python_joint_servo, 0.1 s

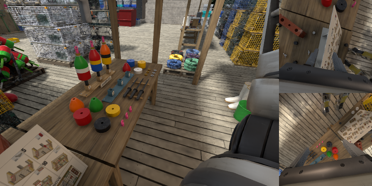R joints 160 36 -123 89 -38 107 -136, 349 -203 1343, 0 0 -100, 0 100 0, 110. L joints 83 57 -78 103 -89 77 -10, 483 210 1037, 19 -28 -94, -83 -56 0, 46. Torso joints 467. Base. Head -40 36. Camera 107 -56 1356, 62 -52 -59, -64 -77 0
right.servo_j([2.792, 0.626, -2.146, 1.550, -0.661, 1.866, -2.369])
right.gripper.move(0.110)
left.servo_j([1.445, 0.991, -1.369, 1.799, -1.557, 1.337, -0.178])
left.gripper.move(0.046)
torso.move(0.467)
base.move(0.000, 0.000, 0.000)
head.move(-0.698, 0.628)

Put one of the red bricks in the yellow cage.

right.servo_j([2.792, 0.631, -2.147, 1.561, -0.663, 1.859, -2.366])
left.servo_j([1.386, 0.991, -1.414, 1.802, -1.607, 1.254, -0.184])
torso.move(0.470)
